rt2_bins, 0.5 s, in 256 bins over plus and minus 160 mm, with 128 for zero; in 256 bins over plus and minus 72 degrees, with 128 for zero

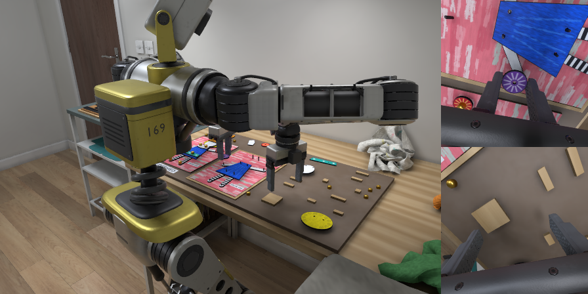R 289 -180 70, 0 0 -100, 97 -25 0, 94. L 318 104 61, 1 0 -100, -99 -15 -1, 34. Base. Camera -427 -668 555, 63 67 -40, 72 -70 -3

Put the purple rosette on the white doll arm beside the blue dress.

0 110 68 128 128 129 59 37 124 129 127 128 128 128 188 128 128 128
